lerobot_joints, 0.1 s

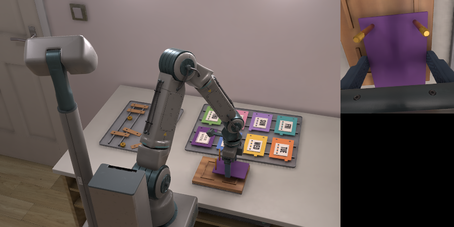R joints 9 29 -27 128 27 29 35, 388 -204 52, 0 1 -100, 100 -5 0, 89. Torso joints 499. Base. Camera -898 -452 1285, 75 28 -59, 31 -95 -6
{"j1.pos": 9.0, "j2.pos": 28.6, "j3.pos": -26.9, "j4.pos": 128.0, "j5.pos": 27.2, "j6.pos": 29.2, "j7.pos": 35.5, "grip.pos": 81, "t1.pos": 498.9, "forward.pos": 0.0, "left.pos": 0.0, "turn_left.pos": 0.0}

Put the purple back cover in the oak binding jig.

{"j1.pos": 7.2, "j2.pos": 27.5, "j3.pos": -26.0, "j4.pos": 131.7, "j5.pos": 28.1, "j6.pos": 26.5, "j7.pos": 36.4, "grip.pos": 77, "t1.pos": 498.9, "forward.pos": 0.0, "left.pos": 0.0, "turn_left.pos": 0.0}
